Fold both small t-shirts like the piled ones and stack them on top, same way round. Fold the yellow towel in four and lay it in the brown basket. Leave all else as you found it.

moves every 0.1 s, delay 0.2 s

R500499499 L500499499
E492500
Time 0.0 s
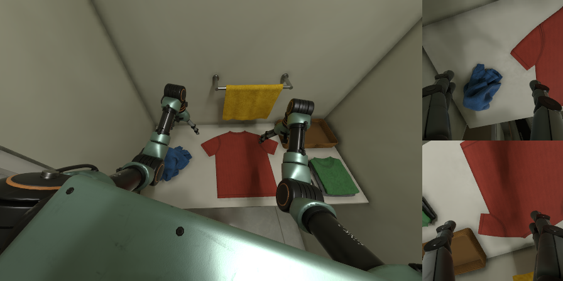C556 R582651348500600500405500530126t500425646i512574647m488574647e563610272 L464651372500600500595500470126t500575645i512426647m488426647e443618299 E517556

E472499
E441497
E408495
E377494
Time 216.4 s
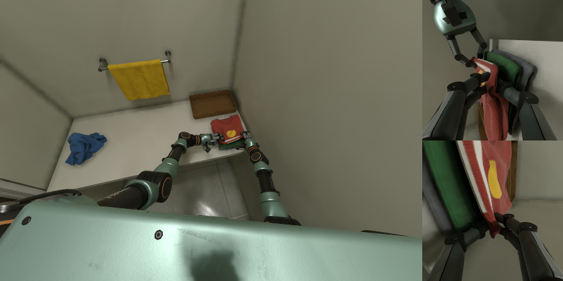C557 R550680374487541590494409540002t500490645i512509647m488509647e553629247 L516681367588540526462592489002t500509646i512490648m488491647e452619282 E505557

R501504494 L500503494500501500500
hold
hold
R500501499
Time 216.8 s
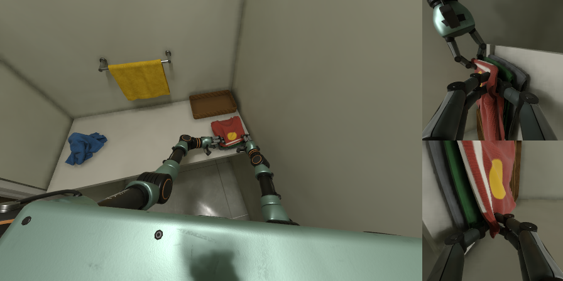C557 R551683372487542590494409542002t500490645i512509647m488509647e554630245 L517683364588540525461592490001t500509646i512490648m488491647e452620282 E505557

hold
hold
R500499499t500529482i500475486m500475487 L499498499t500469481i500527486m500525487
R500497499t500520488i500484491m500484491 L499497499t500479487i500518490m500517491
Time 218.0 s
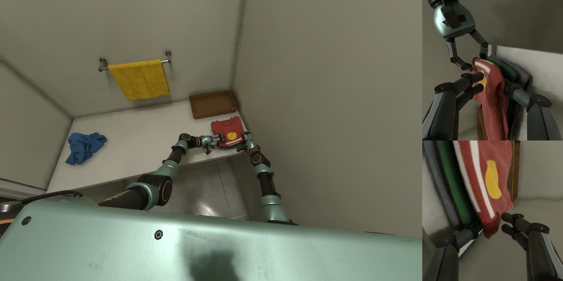C557 R551681372487542590494409542029t500477645i512523647m488523647e554630244 L517681364588541524461591489029t500523644i512477646m488477646e452621280 E505557

R500500498
Rt500496501 Lt500505502m500501500
Rt500497501 Lt500504502i500501500
Lt500503501
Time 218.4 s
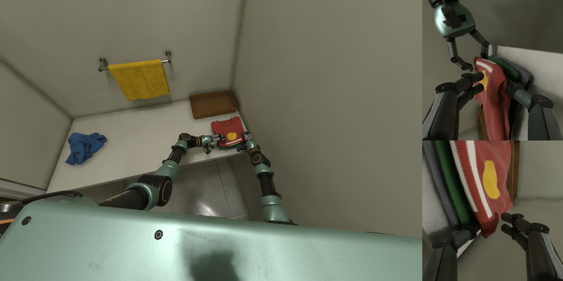C557 R551680372487542590494409542031t500474645i512522647m488522647e554630244 L517680364588541524461591489031t500526645i512477647m488477646e452621280 E505557

Rt500498501 Lt500503501
Rt500499501 Lt500502501
hold
R501500495 L496500498t500502501
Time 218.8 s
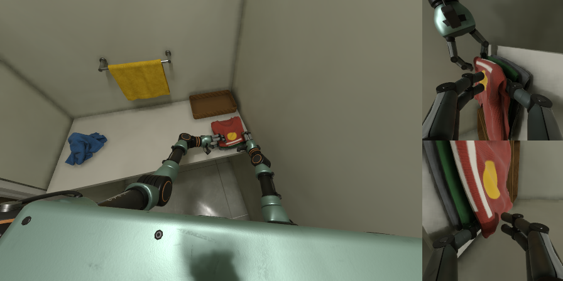C557 R551680372487542590494409542030t500475646i512522647m488522647e554630244 L517680364588541524461591489030t500525645i512478647m488478646e452621280 E505557

R501500491t500499500 L492501496t500502501
R502500486 L487501493t500502501
R502500482500501499500 L484501491501500501500t500502501
R503499480 L483499490
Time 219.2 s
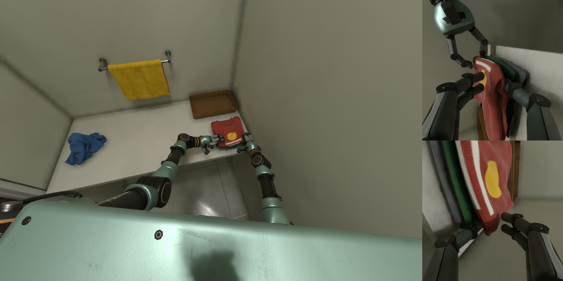C557 R551681369487542590494409542029t500476646i512522647m488522647e554630242 L515681363588541524461591489029t500524646i512478647m488478646e451621279 E505557

R502498480t500499501 L483497490t500498499
R502496481t500501500 L484495490
R502494481t500502500 L484494490
R501492482 L485493490
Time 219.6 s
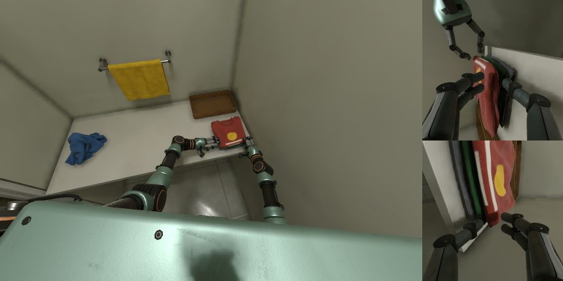C557 R553681362488543590494410542030t500475646i512522647m488522647e554631235 L508680360588542524460591489030t500525646i512478647m488478646e447624273 E505557

R501491483 L486491490t500499500
R500490484 L486490489
R500490484 L486491489
R500490483 L486490489
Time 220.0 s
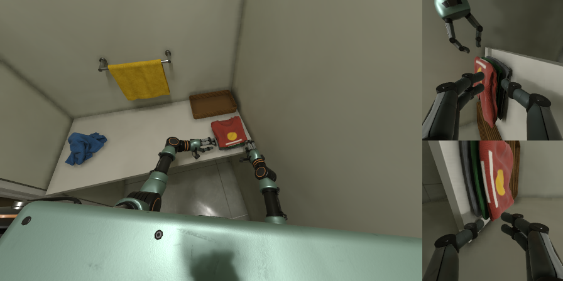C557 R553678354488543590494410542029t500476646i512522647m488522647e553630227 L502678356588542524460591489028t500523646i512478647m488478646e443627267 E505557

R500491484 L487490490
R500492486 L489492492
R500494490 L493494494
hold
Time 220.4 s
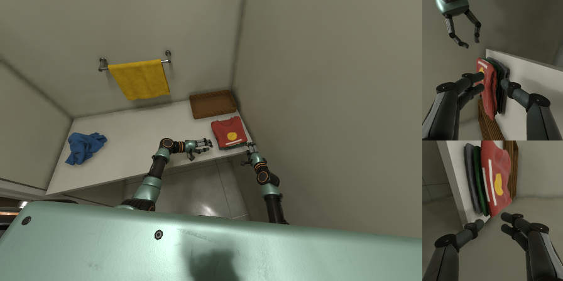C557 R553674348488543590494410542029t500476646i512522647m488522647e553630220 L496674352588542524460591489028t500523646i512478647m488478646e439629262 E505557

hold
L500499499
L500499499
hold
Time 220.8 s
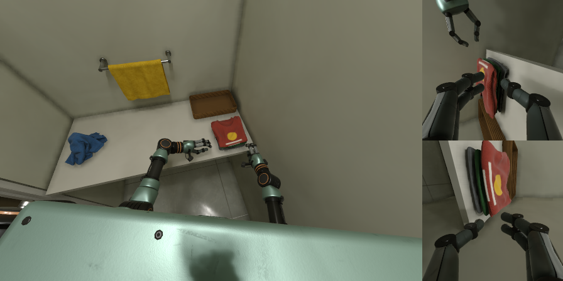C557 R553673347488543590494410542029t500476646i512522647m488522647e552629217 L495673351588541524460591489028t500523646i512478647m488478646e437629260 E505557

hold
hold
R500500499
hold
